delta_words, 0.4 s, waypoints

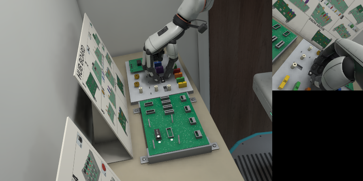R 5 539 855, -7 100 -1, -99 -7 -10, 13, tips 22 50 176, 34 83 178, 9 84 178, -14 57 93, -30 56 85. Camera 561, -10 57 82, 99 17 0

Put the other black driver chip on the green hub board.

R right 0 tipaway 0 close 8t500504500i500496500m500495500r500500500l500500500
